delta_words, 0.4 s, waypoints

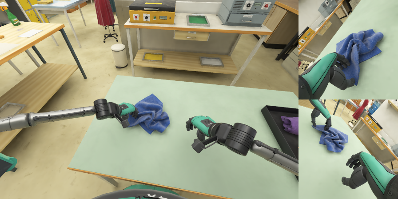R 182 496 239, -2 100 4, -28 -5 96, 40, tips 15 20 124, 21 74 125, 4 75 125, -13 75 122, -28 77 109. L -101 566 356, 1 100 1, -62 2 -78, 44, tips 15 -17 124, 21 -76 125, 4 -76 125, -13 -77 121, -28 -79 109. Base. Head 9 46. Camera 1383, -1 75 66, 100 1 0

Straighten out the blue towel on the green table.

R right 0 open 1t500500500i500500500m500500500r500500500l500500500 L down 3 close 3t501497501i501503500m500502500r500503500l500504500 B500500500
